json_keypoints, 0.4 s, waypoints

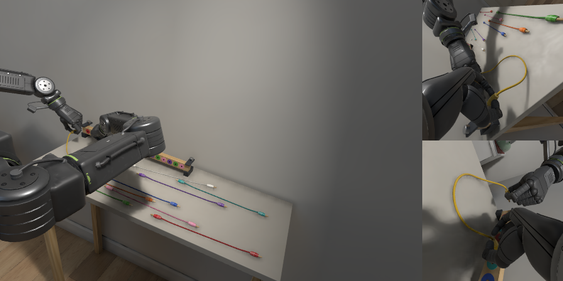R 614 88 32, 48 3 -87, 0 100 4, 5, tips 15 27 90, 15 52 91, 5 37 60, -9 34 54, -18 33 48. L 581 206 49, 23 0 -97, -3 100 0, 2, tips 15 -28 91, 16 -47 92, 5 -38 55, -9 -35 49, -18 -34 45. Base. Camera -139 -559 647, 84 23 -50, 35 -92 16
{"right": {"points": [555.6, 84.4, 136.7, 613.6, 76.0, 31.2, 613.6, 100.8, 32.2], "thumb": [15.1, 26.8, 90.1], "index": [15.3, 51.7, 90.9], "middle": [5.5, 36.9, 60.2], "ring": [-8.6, 33.7, 53.8], "little": [-17.7, 32.6, 47.7]}, "left": {"points": [554.0, 205.5, 166.3, 580.8, 217.0, 49.4, 581.4, 194.9, 49.4], "thumb": [14.6, -27.7, 90.8], "index": [15.8, -47.3, 91.7], "middle": [5.5, -37.5, 54.9], "ring": [-8.8, -35.1, 49.2], "little": [-18.4, -33.8, 44.8]}, "base": [0.0, 0.0, 0.000]}

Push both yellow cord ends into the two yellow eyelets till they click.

{"right": {"points": [526.5, 50.1, 175.4, 584.4, 38.8, 69.8, 584.5, 69.4, 71.0], "thumb": [14.3, 22.6, 91.0], "index": [14.0, 55.8, 91.4], "middle": [5.5, 36.9, 61.9], "ring": [-8.5, 33.6, 55.3], "little": [-17.7, 32.6, 49.1]}, "left": {"points": [569.8, 174.8, 151.9, 599.2, 184.1, 35.5, 598.9, 164.1, 35.5], "thumb": [15.3, -31.6, 89.3], "index": [16.4, -42.8, 89.1], "middle": [5.5, -37.5, 54.4], "ring": [-8.9, -35.1, 49.1], "little": [-18.0, -33.8, 45.0]}}
